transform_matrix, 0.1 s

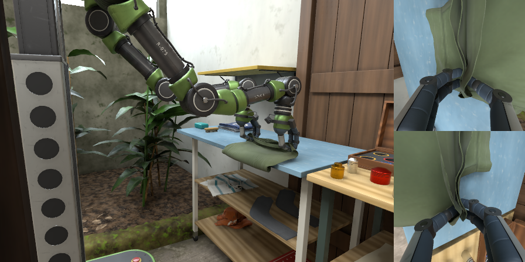R 706 -234 848, 49 10 -86, 85 18 50, 0, tips 0 -9 145, 12 7 146, -12 9 147. L 688 -29 850, 50 0 -87, -87 0 -50, 1, tips 0 16 143, 12 -2 145, -12 -1 146. Base. Camera 11 -909 1073, 40 90 -18, 92 -40 0
right matrix: -0.205 0.846 0.491 0.706 0.979 0.177 0.105 -0.234 0.002 0.502 -0.865 0.848; gripper: 0.000; thumb: 0.000 -0.009 0.145; index: 0.012 0.007 0.146; middle: -0.012 0.009 0.147
left matrix: 0.001 -0.866 0.500 0.688 -1.000 -0.002 -0.003 -0.029 0.003 -0.500 -0.866 0.850; gripper: 0.001; thumb: 0.000 0.016 0.143; index: 0.012 -0.002 0.145; middle: -0.012 -0.001 0.146
base: 0.000 0.000 0.000

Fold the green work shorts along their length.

right matrix: -0.205 0.847 0.491 0.706 0.979 0.177 0.104 -0.234 0.001 0.502 -0.865 0.848; gripper: 0.028; thumb: 0.000 -0.025 0.145; index: 0.012 0.023 0.146; middle: -0.012 0.023 0.147
left matrix: 0.001 -0.866 0.500 0.688 -1.000 -0.002 -0.003 -0.029 0.004 -0.500 -0.866 0.850; gripper: 0.026; thumb: 0.000 0.023 0.146; index: 0.012 -0.024 0.147; middle: -0.012 -0.022 0.147
